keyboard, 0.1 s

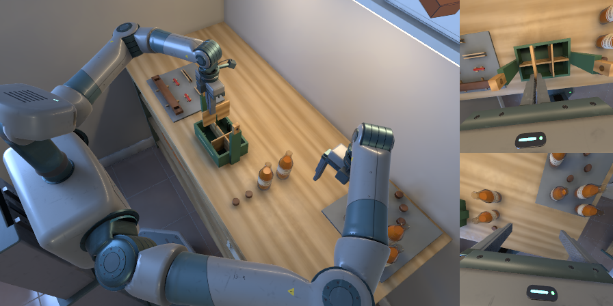R 315 766 374, 0 100 0, 63 0 -78, 128. L -68 834 763, 0 100 0, 53 0 -85, 5. Base. Camera 1034, 0 83 56, 100 0 0

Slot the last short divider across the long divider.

L> f4 x5
